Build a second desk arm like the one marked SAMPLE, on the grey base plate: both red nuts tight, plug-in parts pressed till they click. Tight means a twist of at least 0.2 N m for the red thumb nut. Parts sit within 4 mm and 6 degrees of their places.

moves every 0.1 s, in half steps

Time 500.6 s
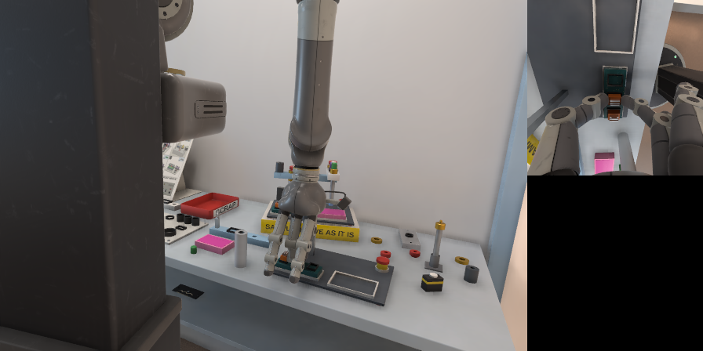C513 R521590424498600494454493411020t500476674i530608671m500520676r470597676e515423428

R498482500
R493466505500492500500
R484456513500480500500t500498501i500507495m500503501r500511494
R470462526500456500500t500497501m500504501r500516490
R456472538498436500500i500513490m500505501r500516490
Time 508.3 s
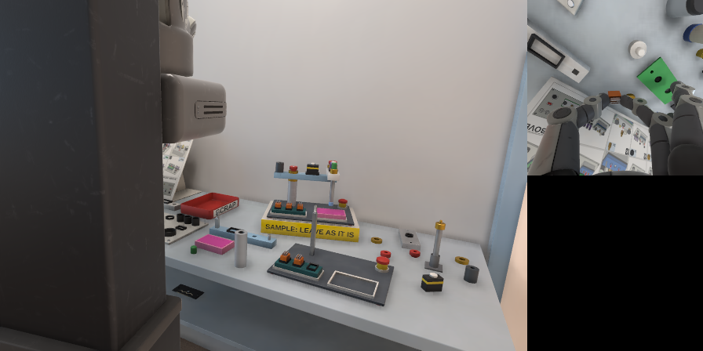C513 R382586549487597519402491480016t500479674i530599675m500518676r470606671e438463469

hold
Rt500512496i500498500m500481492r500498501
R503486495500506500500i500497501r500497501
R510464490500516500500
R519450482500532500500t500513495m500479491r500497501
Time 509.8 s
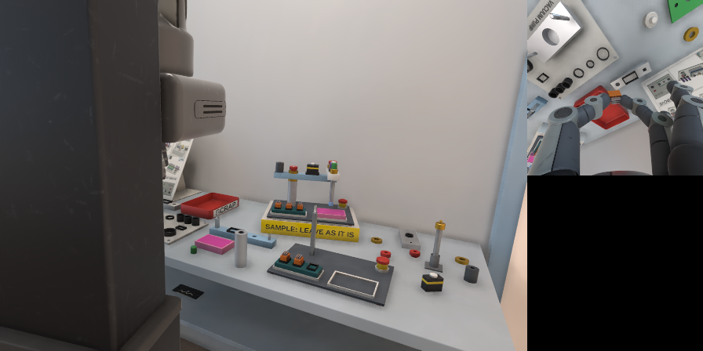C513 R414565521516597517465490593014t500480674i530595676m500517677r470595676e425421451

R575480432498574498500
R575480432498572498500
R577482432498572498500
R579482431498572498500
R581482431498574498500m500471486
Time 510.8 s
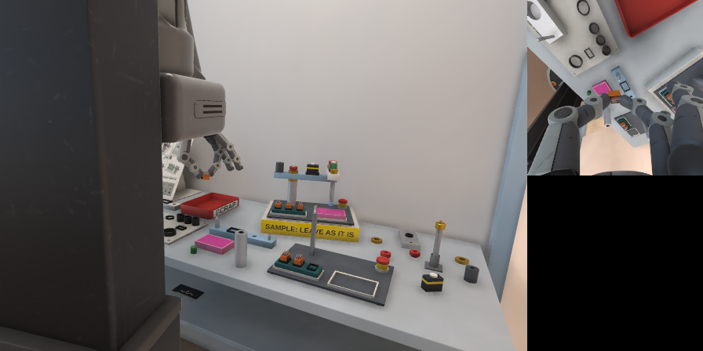C513 R459555481519597486587490548014t500480674i530595676m500517677r470595676e436403440

R583488430500572498500
R583488429500572498500e555482488
R581488429500572500500e563482487
R583490430500572500500e557488490
R582494433500572498500e555492490
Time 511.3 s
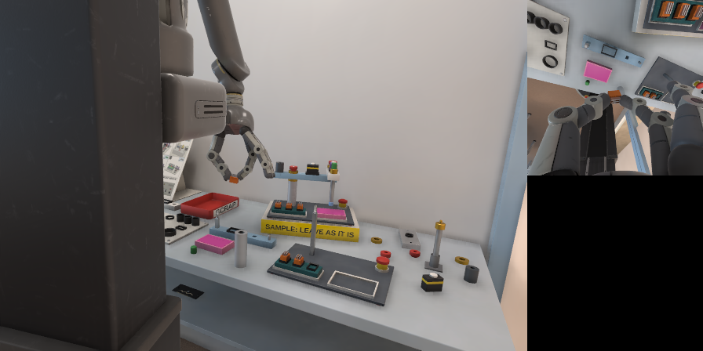C513 R482551461506597478597489479014t500480674i530595676m500517677r470595676e451398436

R579496431500572498500e555496492
R577498432500572500500
R576500434500572500500
R576504434500572498500
R572510437500572498500
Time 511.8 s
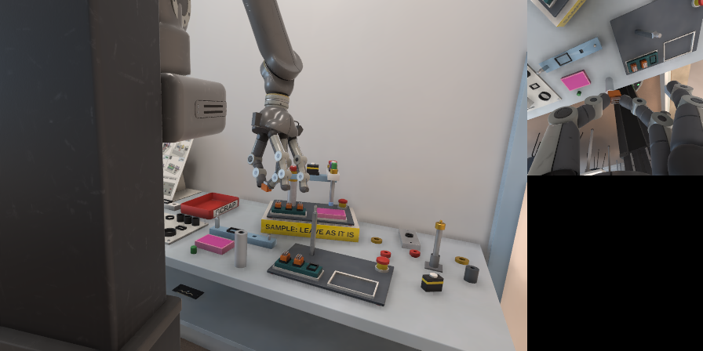C513 R501551444492597478564489424014t500480674i530595676m500517677r470595676e467398434

R568514439500572498500
R567520442502570498500
R563528444502572498500
R556540449502572498500
R551552454502572498500
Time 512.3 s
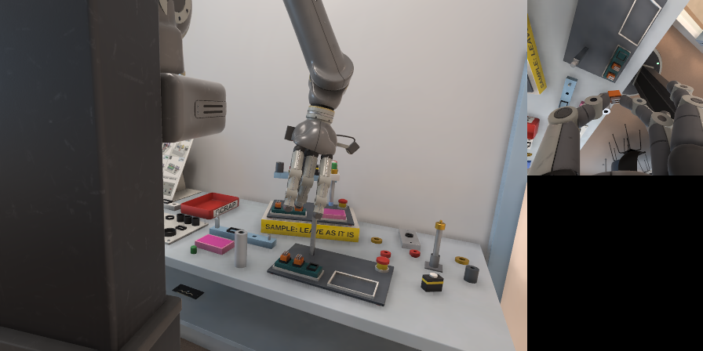C513 R521559427480598491492489401013t500480674i530595676m500517677r470595676e487405434

R542570462502566498500
R531592470502556498500
R519596480502538498500e585570497
R509580492502516498500e562558495
R502556498e538542499
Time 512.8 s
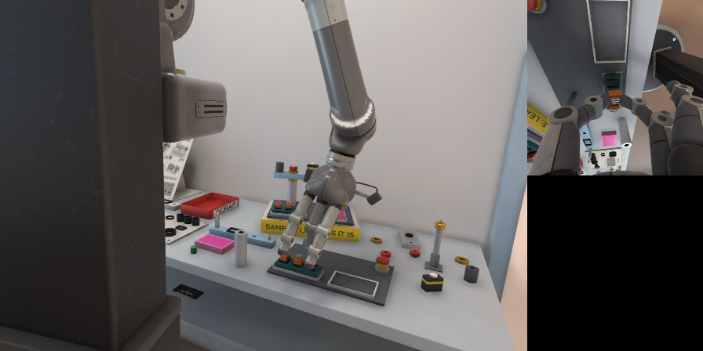C513 R529582420479598501450490414013t500480674i530594676m500517677r470595676e509423434

R498532500e520524500
R498514502e508510499
R498504502500500500500t500514495m500474487r500499501e502502498
R500500500t500509498i500498501m500482492r500498501
Rt500505499m500487495
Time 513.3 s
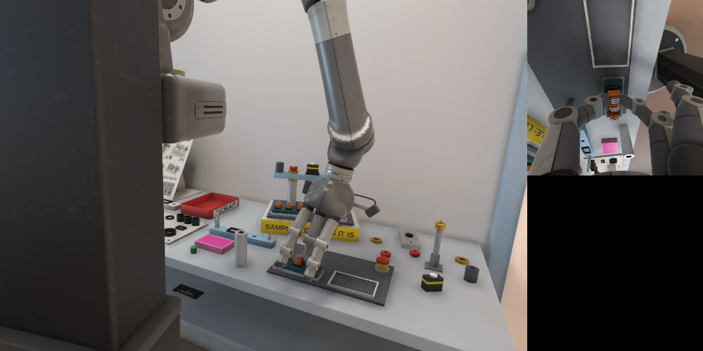C513 R529586420479598501450490414014t500479675i530594676m500517677r470594676e512426434

Ri500499500
Rt500507498m500488495
Ri500501499r500501500
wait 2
R498502500
R498506500500504500500
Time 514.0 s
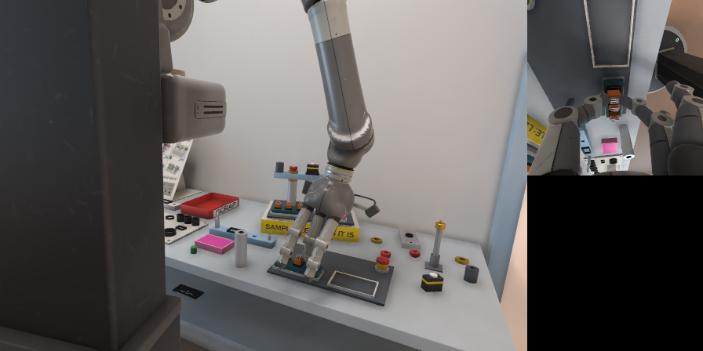C513 R528587420479598501450490414015t500478676i530594676m500517677r470594677e512426434

R498510500
R498510500
R498510500t500509497i500501500m500487494
R498512500t500511496m500484493
R496512501t500513495m500481492
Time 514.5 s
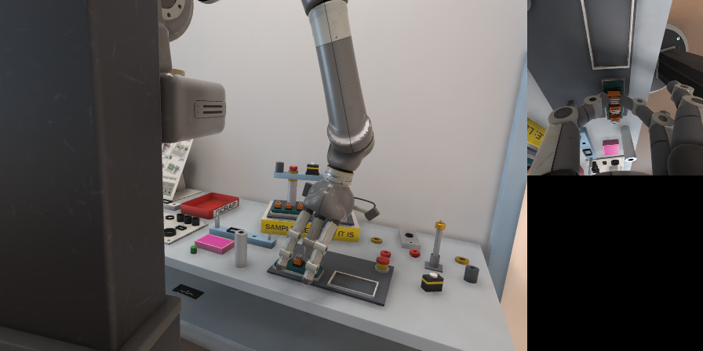C513 R529588420479598501448490415015t500478676i530595676m500516675r470594677e513428434

Rt500515494m500478491
Rt500517493m500476489
Rt500519493m500473488
hold
R496508501
R496504501
R496500501
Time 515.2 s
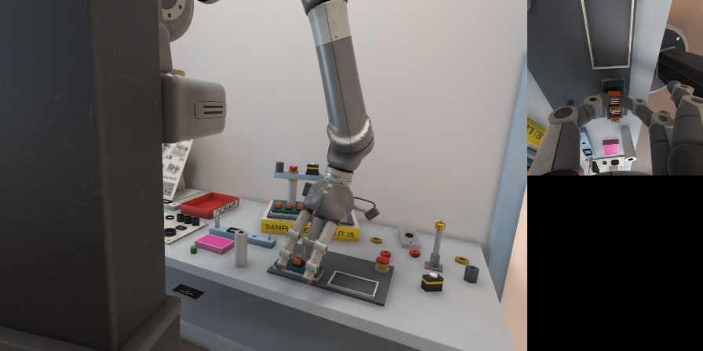C513 R529588420479598501448490415014t500479675i530595676m500516675r470594677e513427434

R498500500
R500504502
R498504502
hold
R496504501
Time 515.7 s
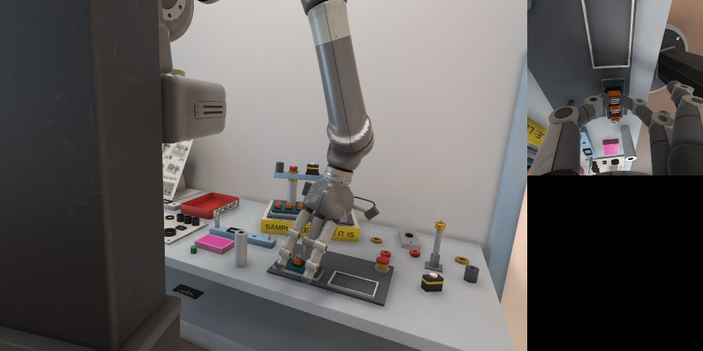C513 R529588420479598501448490415013t500479675i530595676m500516676r470594677e513427435

R496504499
R498504498
R500506498
R500510500
R498512500
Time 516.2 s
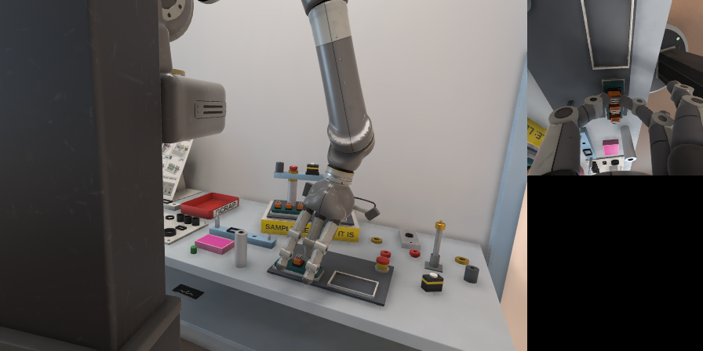C513 R529588420479598501448490415013t500479675i530595676m500516675r470594677e513427434

R496512501
hold
Rt500519492m500475489
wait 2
R496508503
R496502503
R496500501
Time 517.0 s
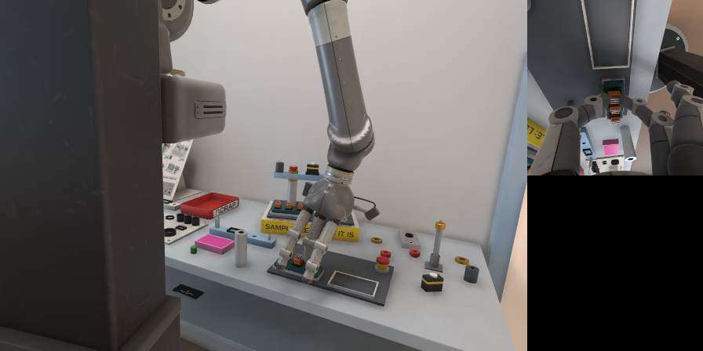C513 R529588420479598501448490415013t500479675i530595676m500516675r470594677e513427435

R500502500
R502502502
R501502504
R497502505
R494504501
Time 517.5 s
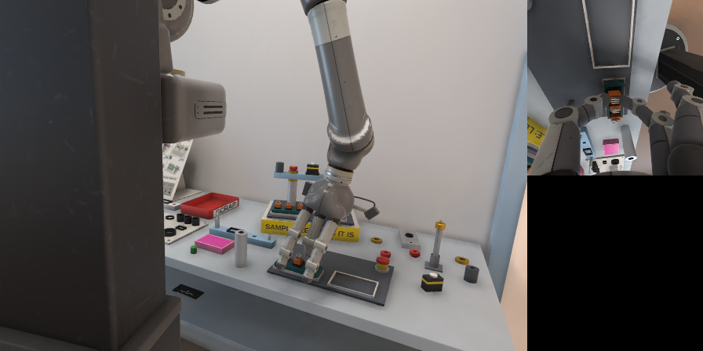C513 R529588421479598501448490415013t500479675i530595676m500516676r470594677e512427435

hold
R496504499
R495504497
R497504496
R499504496
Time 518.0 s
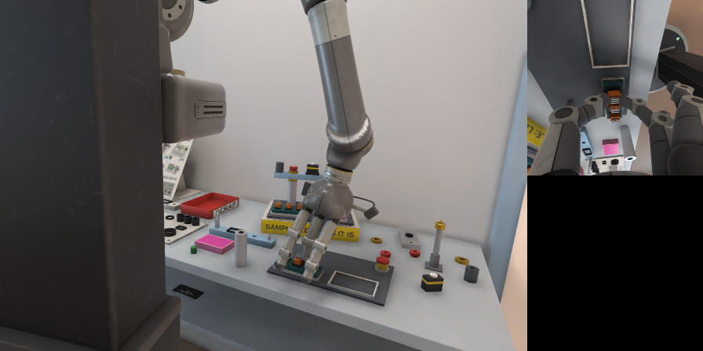C513 R528588420479598501448490415013t500479675i530595676m500516675r470594677e513427434

R502504498
R502506500
R498508500
R496512503
R496512503
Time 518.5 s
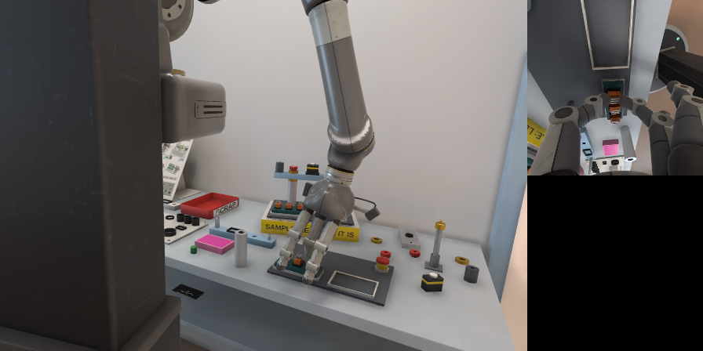C513 R529588420479598501448490415013t500479675i530595676m500516675r470594677e513428435

hold
hold
R496514503
R496518503
R494522503
hold
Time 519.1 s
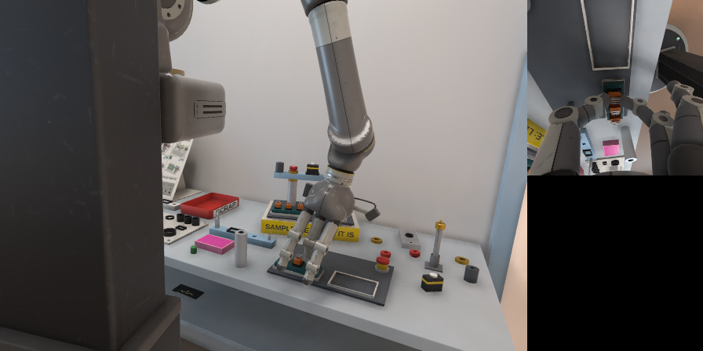C513 R529588420479598501448490415013t500480675i530595676m500516675r470594677e513428435

R494520501
hold
hold
R494514503
R494508503
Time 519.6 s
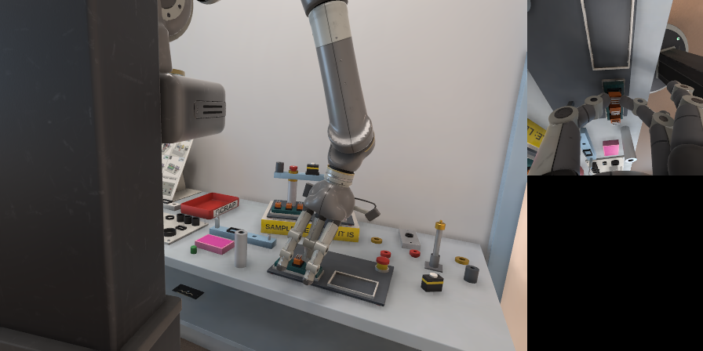C513 R529588420479598501448490415013t500480675i530595676m500517674r470594677e513428435

R494498501
R494490501
R498490500
R500492500t500513495i500499501m500480493r500499500
Rt500507498i500497501m500489497r500498501
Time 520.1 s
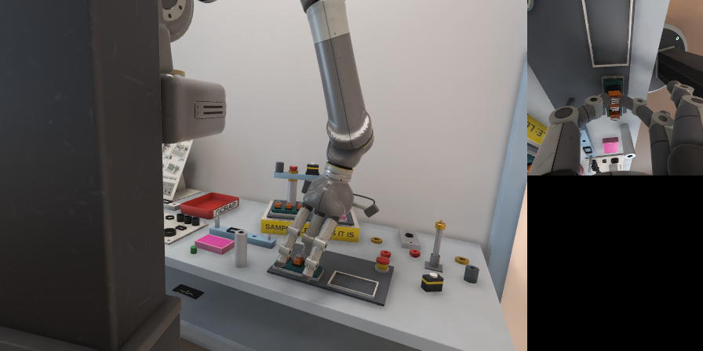C513 R528586420479598501448490415013t500480675i530595676m500517676r470594677e512426435

R500500500i500498501r500499500
Rm500489496
Ri500501500r500501499
R500498500500498500500
R504488497500488498500
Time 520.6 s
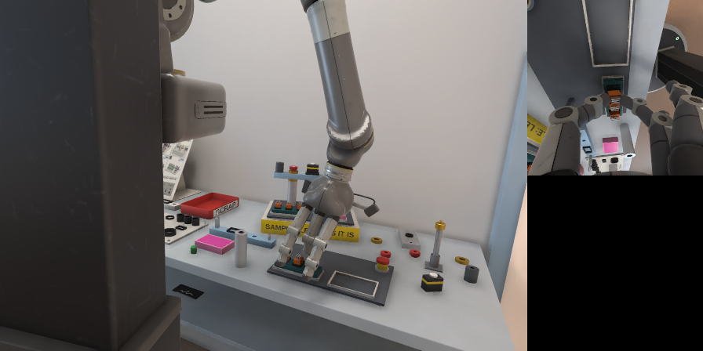C513 R528586420479598501449490415015t500479675i530594677m500517677r470593677e512426435

R508480497500476498500
R511482494500462500500t500509497i500501499m500487495
R515490491498450500500t500511496m500484494r500501500
R519494491498446500500t500513495m500481492
R522494488500446500500t500515494m500478490
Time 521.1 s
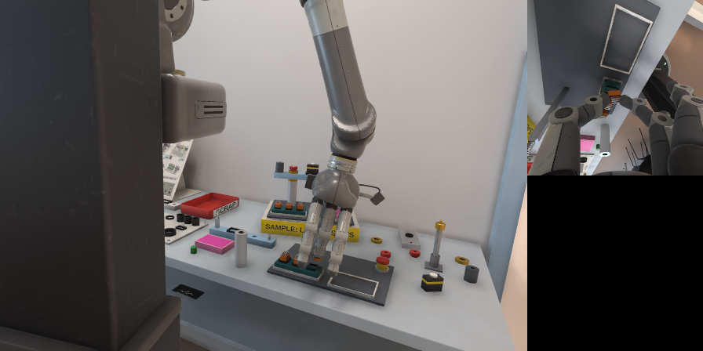C513 R532582418481598493485490402014t500479675i530594676m500517676r470595676e509423435

R524496486500446500500t500517493m500476489
R526498485500446500500t500519492m500473487
R526500485498446498500
R528500485498446498500
R527500483500446500500
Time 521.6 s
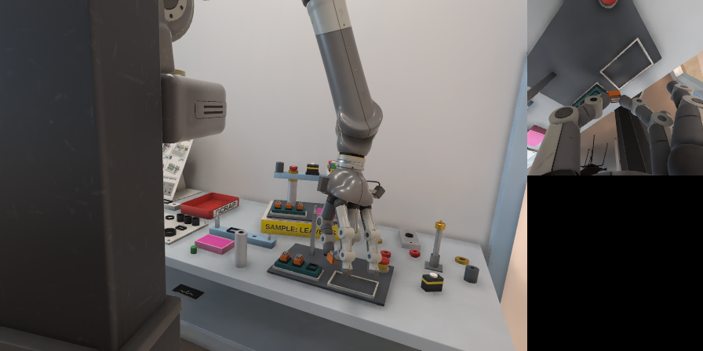C513 R539582414488598484538489408013t500479675i530595676m500516676r470595676e509423435

R527500481500446500500
R529502481500446498500
R529502483500446498500
R529502481498446498500
R529502481498446500500
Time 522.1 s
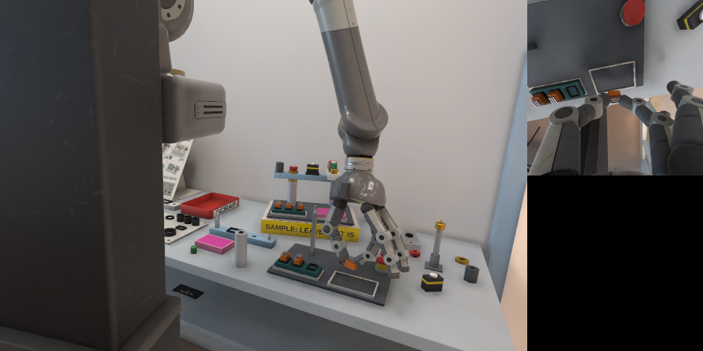C513 R548582408499598480580489441013t500479675i530595676m500516676r470595676e513423431

R529504481500446500500
R531504480500446498500
R531502478500446498500
R531502478500446498500
R531504478500446500500
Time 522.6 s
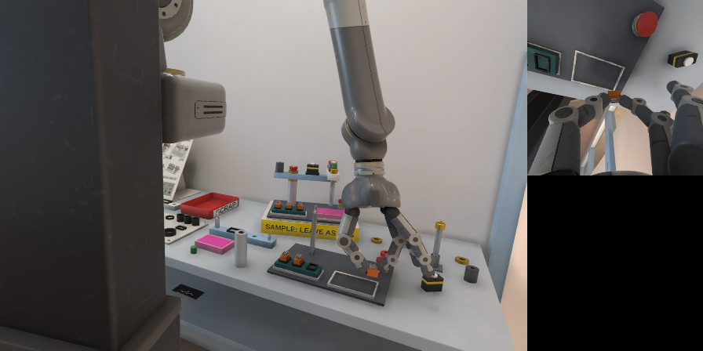C513 R556583403509598481598488485013t500479675i530595676m500516676r470595676e518422424

R531504478498446500500
R531504478498446498500
R529504481500446498500
R531504478500448500500
R531504478500446500500
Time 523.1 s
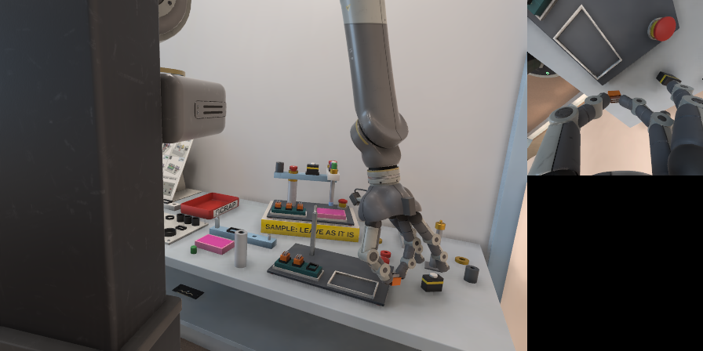C513 R566584397518598488590488542013t500479675i530595676m500516676r470595676e525422413

R529506481500446498500
R529506479500446498500
R529506481500446500500
R529504479500446500500
R527506481500446498500
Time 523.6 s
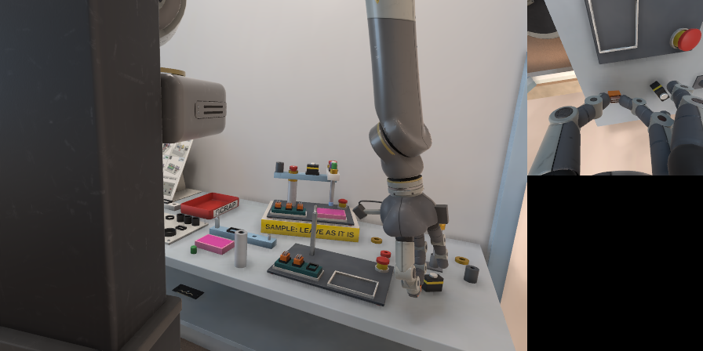C513 R574586392523597498555489583013t500479675i530595676m500516676r470595676e533423398

R527506483500446498500
R525506483498448500500
R523508482500448500500
R520510484500448500500
R518510487500448500500
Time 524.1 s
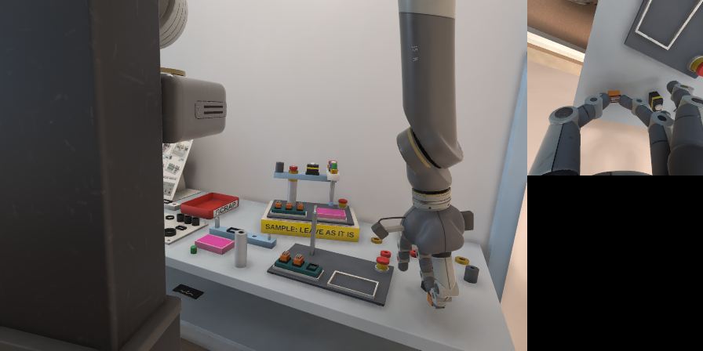C513 R581588387521597508506490599013t500479675i530595676m500516676r470595676e538426376

R515512491500456500500
R511516492500466498500
R506520497502480500500t500518492m500473486
R502522500
R502516498t500516493i500499501m500475487r500499500
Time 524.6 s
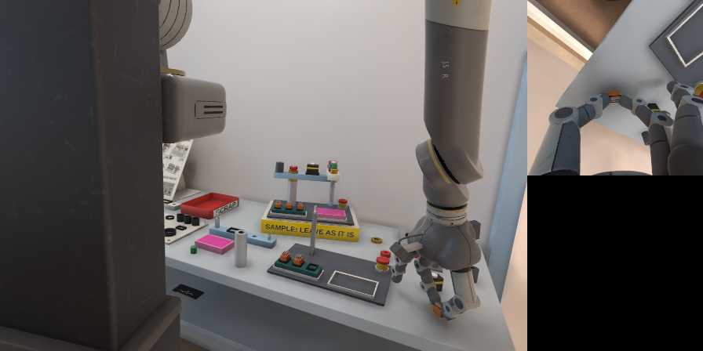C513 R584593386518597514479490597013t500479675i530595676m500516676r470595676e540434358

Rt500511496i500498501m500483493r500498501
R500502500500500498500t500506498m500489496
R500500498i500499500
hold
Rt500508497i500501500r500501499
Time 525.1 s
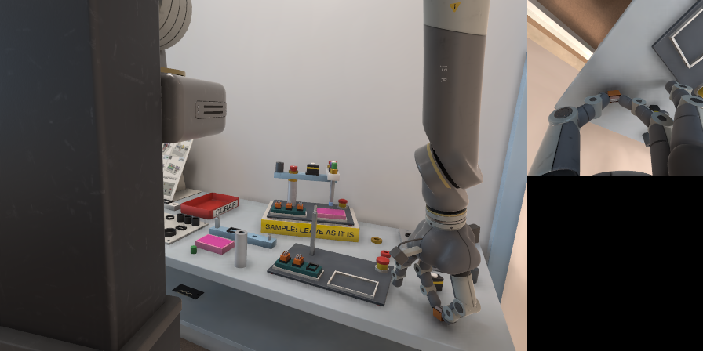C513 R584594386519597514479490597014t500478676i530593677m500516676r470593677e541434360

hold
R500504500
R500508500
R498510500
R498512500
R498512500498500502500t500510496i500501499m500486494
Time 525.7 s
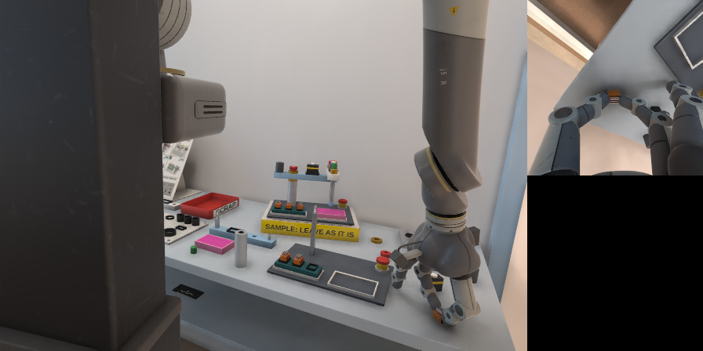C513 R584595386519597514479490597014t500478676i530594677m500515675r470594676e541435362

R498498500500500500500t500514495m500483493
R498498500500500500500
Rt500515495m500483493
hold
hold
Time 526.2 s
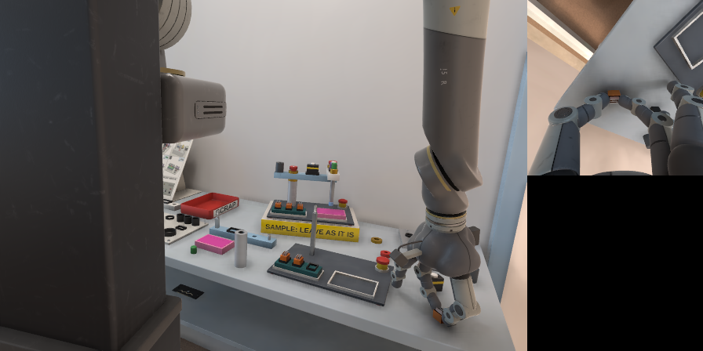C513 R584595386519597514479490597014t500478676i530595676m500515675r470594676e541435361

hold
R498500500t500509497m500489496
R498498500t500501500m500498500
Rt500499500m500501500
R500498500t500497500m500502500
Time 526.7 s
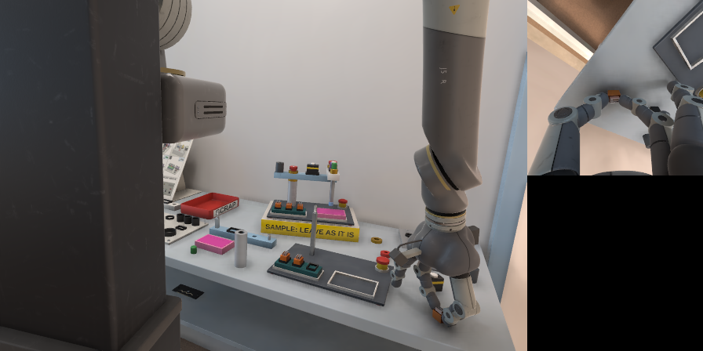C513 R584595386519597514479490597017t500476676i530595676m500517676r470594676e541434361

R500498500t500497500m500503500
R500496500t500493499i500505498m500507500r500506498
R500490500i500517491m500509501r500515492
R500480500t500495500i500520489m500508502r500517491
R500468500t500498500i500519488r500516490
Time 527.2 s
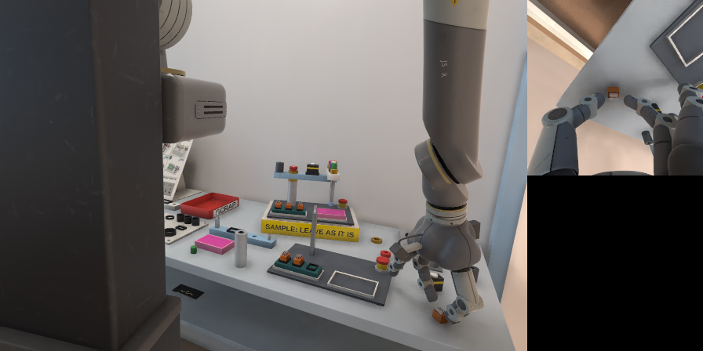C513 R584591386519597514479490597033t500470676i530612667m500526677r470609669e540432360

R500460500i500514489m500503501r500515489
R500462500i500509492r500512490
R498470500500500502500i500506495r500509493
R500482500r500505496
R500494500i500502499
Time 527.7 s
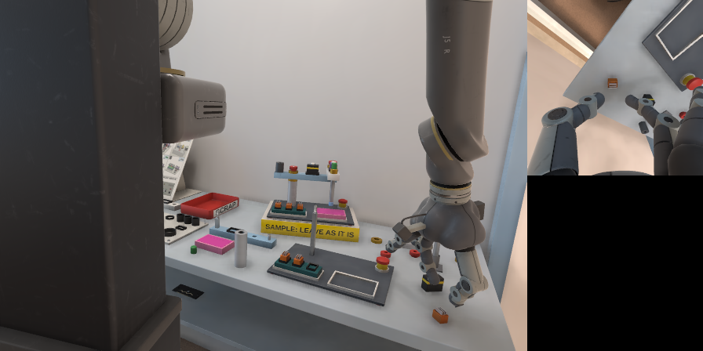C513 R584583386518597514479490597035t500470676i530625657m500528678r470625657e536427353

hold
Rr500502498
Rr500504496
Ri500501499
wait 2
R498500500500518498500i500502498
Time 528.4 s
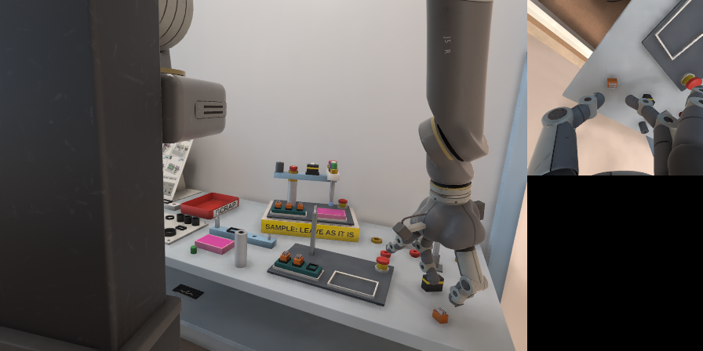C513 R584583386518597514479490597035t500470676i530623659m500528678r470622659e536427352

R498502500502536498500
R499500506502546498500
R500500502502550498500
R502498500501552496500
R500498500501560496500
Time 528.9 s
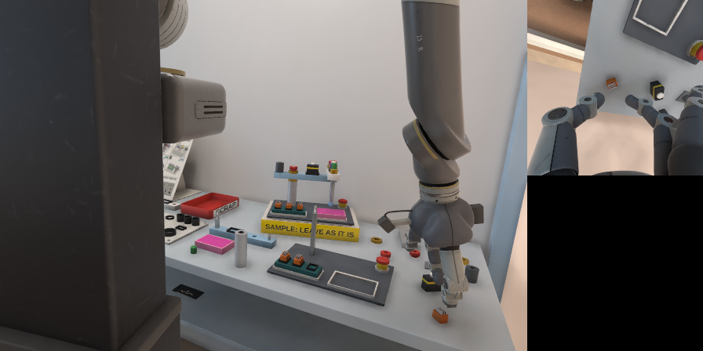C513 R584584386525597507522488597035t500470676i530623659m500528678r470622659e536423380

R500500502501568496500
R500502502504570497500
R500502500504570497500
R500502500504570497500
R501502504506570497500
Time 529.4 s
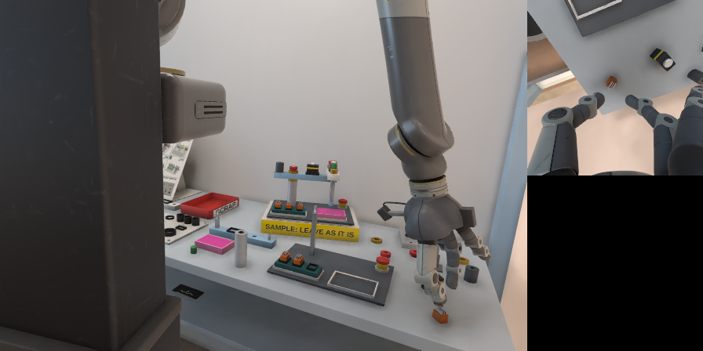C513 R584584386528596494573483566035t500470676i530623659m500528678r470622659e533424399

R500504502506570497500
R500504500506568499500
R500502502508568499500
R500502502510568498500
R502502500510568498500
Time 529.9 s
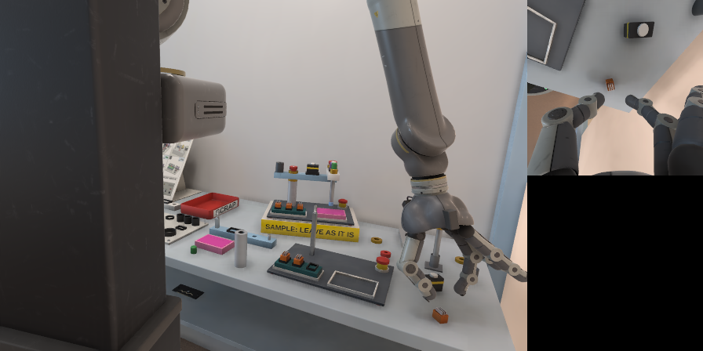C513 R584585386520596483598479497035t500470676i530623659m500528678r470622659e532427407

R502502500510570498500
R502502502510568498500
R502502500510568500500
R502502500512568500500
R502502498512568500500
